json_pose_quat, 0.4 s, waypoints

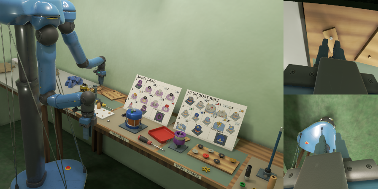R 317 -378 130, 0 0 -100, -35 -94 0, 24. L 284 693 63, 0 0 -100, 70 -72 0, 15. Base. Camera 491 -1579 862, 8 93 -36, 100 -5 8
{"right": {"position": [0.317, -0.378, 0.130], "rotation": [0.000, -0.984, 0.180, 0.001], "gripper": 0.024}, "left": {"position": [0.284, 0.693, 0.063], "rotation": [0.000, 0.926, 0.376, -0.002], "gripper": 0.015}, "base": [0.000, 0.000, 0.000]}

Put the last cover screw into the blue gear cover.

{"right": {"position": [0.317, -0.378, 0.129]}, "left": {"position": [0.284, 0.691, 0.027], "rotation": [-0.001, 0.915, 0.404, -0.002]}}
